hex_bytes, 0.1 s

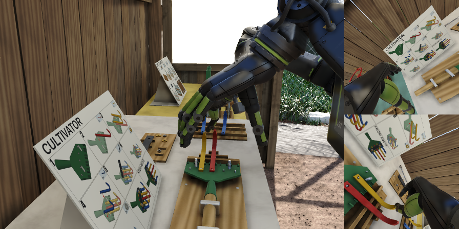R 91 320 938, 1 89 46, -99 -4 9, 11, tips 16 29 124, 16 65 125, 7 44 69, -10 41 61, -22 40 56. L 81 179 478, 0 100 0, 99 0 -16, 96, tips 15 12 123, 21 -106 124, 4 -106 125, -13 -107 122, -28 -104 102. Base. Camera 451, 0 28 96, 100 1 0

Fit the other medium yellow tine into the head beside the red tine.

6F981E86B7FF80B810E448008008008008008008007FF80F8008008007F780180C8058017FE800800800000800800800800800800800800800800800800800800800800800800
